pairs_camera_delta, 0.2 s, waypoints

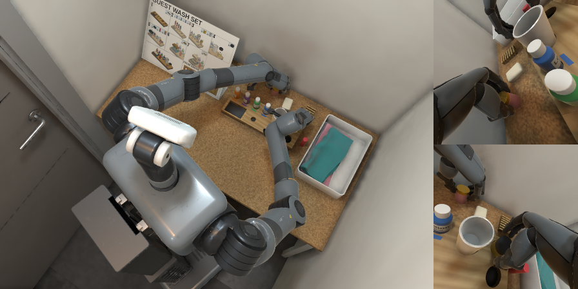R 321 -84 1470, 0 36 93, 73 -64 25, 58, tips 16 9 124, 27 84 125, 6 84 125, -16 84 121. L 259 -242 1563, 7 12 99, -96 -28 10, 27, tips 16 -24 124, 25 -68 124, 6 -67 124, -14 -62 121. Base. Camera 1408, 0 -36 -93

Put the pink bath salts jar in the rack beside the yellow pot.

R: position x=+0 y=+0 z=+0 grip=+1 thumb thumb_x=+0 thumb_y=+0 thumb_z=+0 index index_x=+0 index_y=+0 index_z=+0 middle middle_x=+0 middle_y=+0 middle_z=+0 ring ring_x=+1 ring_y=-1 ring_z=+0 | L: position x=+0 y=+0 z=+0 grip=-15 thumb thumb_x=+2 thumb_y=-11 thumb_z=-3 index index_x=-1 index_y=+8 index_z=-2 middle middle_x=+0 middle_y=+3 middle_z=-2 ring ring_x=+0 ring_y=+0 ring_z=+0 | base forward=+0 left=+0 turn_left=+0.0
